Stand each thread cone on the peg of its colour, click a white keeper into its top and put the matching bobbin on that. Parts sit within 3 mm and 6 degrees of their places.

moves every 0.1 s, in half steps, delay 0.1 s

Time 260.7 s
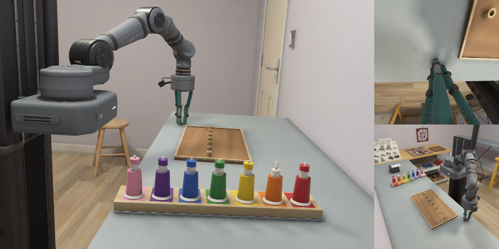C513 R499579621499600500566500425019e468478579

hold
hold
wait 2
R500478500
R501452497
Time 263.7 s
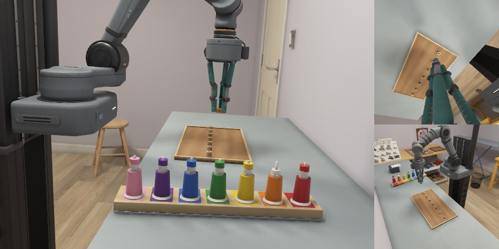C513 R530543499500600501455500411018e477446512

R527500391498530501500
R527500391499530498500
R527498391499530498500
R529498390499530498500e538524439
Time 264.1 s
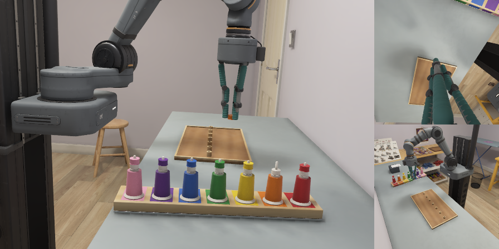C513 R536542476499600501436500423018e486449499

R530500392498528501500
R528500393497528499500
R527498391499530498500
R527498391499530498500
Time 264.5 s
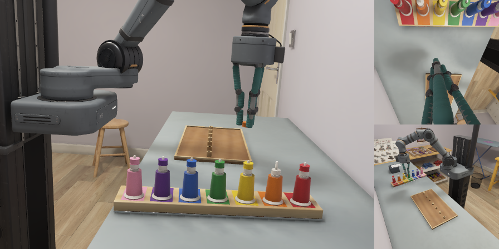C513 R542542455499600500423499436018e495455484

R529500390499528498500
R530504392499524498500
R527512400499516498500
R522522413499510498500
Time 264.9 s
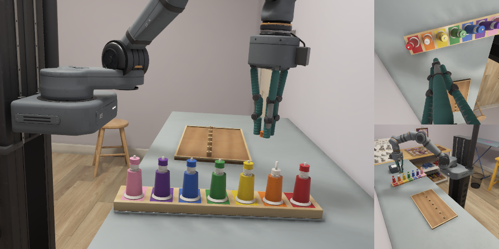C513 R547543432499600500412499453018e503462466

R513526448
R506526480
R502516499
hold
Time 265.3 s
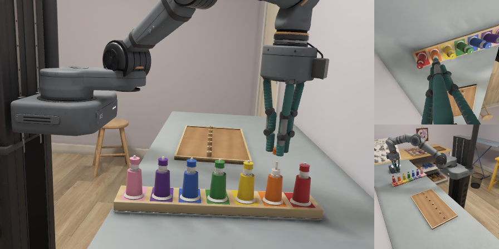C513 R550548422499600501410500455018e505467460

hold
hold
R500500500
hold
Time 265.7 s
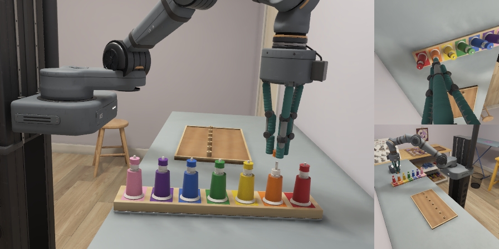C513 R550548422499600500411500455018e505467460

hold
R499508498
R499516498
R499522498
R500522500
R500522500
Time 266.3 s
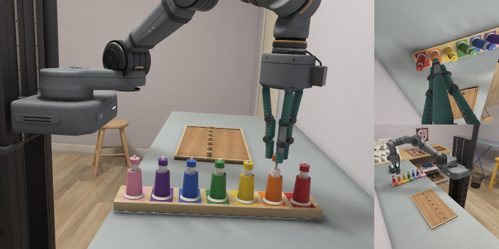C513 R550552422499600500411499455018e506468460

R501520502
hold
R500502500
hold
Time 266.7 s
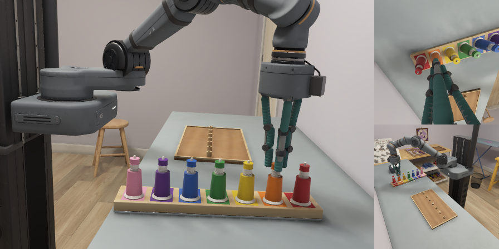C513 R550555422499600500411500455018e506469460

hold
R500500500500502500511
hold
R500500500500500500500
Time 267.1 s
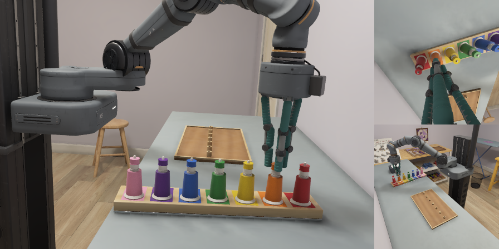C513 R550555422499600500410500456025e506469460

hold
R500490500500500500540
R500470500500500500540
R500442500500500500540
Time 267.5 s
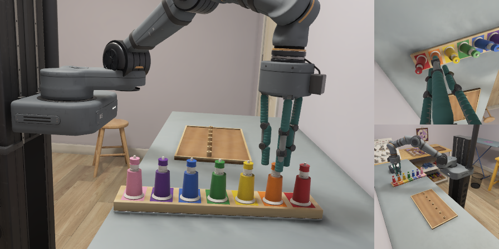C513 R550552422500600500410500456040e506468460

R500418500500500500540e493476499
R500408500500500500540e494478496
R500414500500500500540
R500432500501500502540
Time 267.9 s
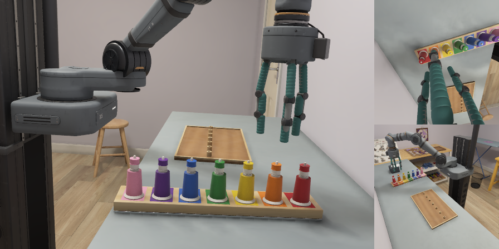C513 R550534422500600500410500456075e504463460

R500456500501500502540
R500478500500500500540
R500492500500500500535
hold
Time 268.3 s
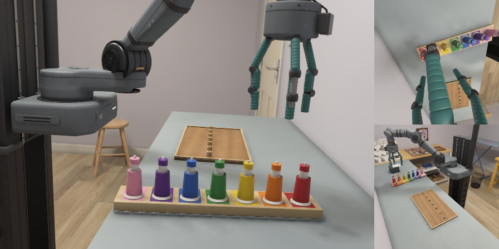C513 R550527422500600500410499456116e504461458

hold
hold
hold
hold
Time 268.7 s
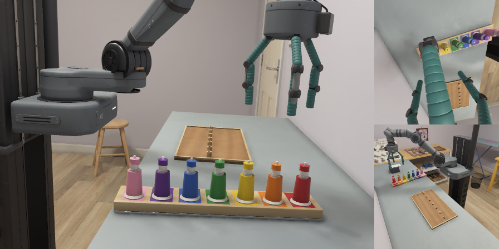C513 R550527422500600500410499456128e504461458

hold
hold
hold
hold
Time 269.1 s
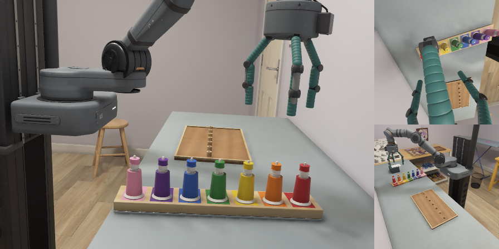C513 R550527422499600500410499456128e504461458

hold
hold
hold
hold
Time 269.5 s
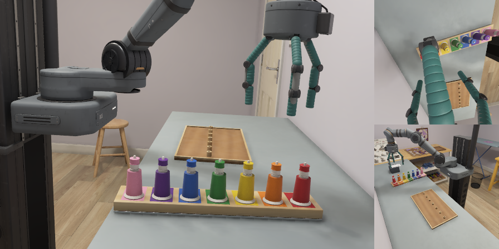C513 R550527422499600500410499456128e504461458

done
